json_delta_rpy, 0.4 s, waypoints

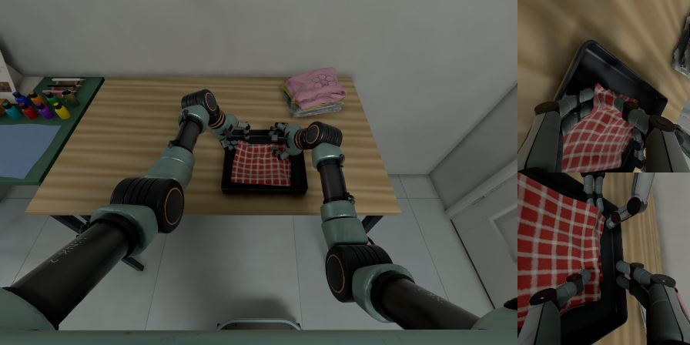R 690 -55 868, 57 46 -68, 76 0 65, 35, tips 0 -27 146, 12 26 147, -12 26 147. L 712 62 850, 28 -40 -87, 38 -79 48, 28, tips 0 23 145, 12 -22 147, -12 -22 147. Base. Head 0 54. Camera 128 0 1478, 58 0 -81, 0 -100 0

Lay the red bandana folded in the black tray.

{"right": {"position": {"x": -1.1, "y": -1.8, "z": 10.2}, "grip": 0.27, "thumb": {"thumb_x": 0.0, "thumb_y": 1.0, "thumb_z": 0.0}, "index": {"index_x": 0.0, "index_y": -1.0, "index_z": 0.0}, "middle": {"middle_x": 0.0, "middle_y": -1.0, "middle_z": 0.0}}, "left": {"position": {"x": 0.9, "y": 6.2, "z": 3.0}, "rotation": {"roll": 5.2, "pitch": 2.9, "yaw": 0.1}, "grip": 0.25, "thumb": {"thumb_x": 0.0, "thumb_y": 1.0, "thumb_z": 0.0}, "index": {"index_x": 0.0, "index_y": -1.3, "index_z": 0.0}, "middle": {"middle_x": 0.0, "middle_y": -1.3, "middle_z": 0.0}}, "base": {"forward": -0.2, "left": 0.0, "turn_left": 0.0}, "head": {"pan": 0.0, "tilt": -0.1}}
